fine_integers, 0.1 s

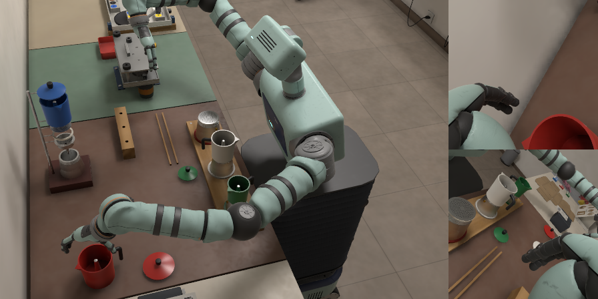R 471 -326 258, 0 0 -100, -8 100 0, 81, tips 13 -8 104, 18 86 105, 3 87 105. L 740 285 130, 0 0 -100, -94 34 0, 81, tips 13 19 99, 18 -97 100, 3 -98 101. Base. Camera 646 1019 1177, -23 -67 -70, -96 28 4
47119,-32650,25779,1309,-31363,-40,8060,1287,-826,10396,1781,8640,10517,335,8699,10530,73993,28477,12981,-18053,25704,33,8060,1302,1877,9906,1769,-9688,9994,325,-9760,10090,0,0,0

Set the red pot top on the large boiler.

47112,-32669,25773,1306,-31362,-46,8060,1288,-848,10421,1785,8703,10526,343,8707,10515,73802,28466,12330,-18056,25706,17,8060,1287,1876,9928,1766,-9656,9986,330,-9756,10086,-18,11,3
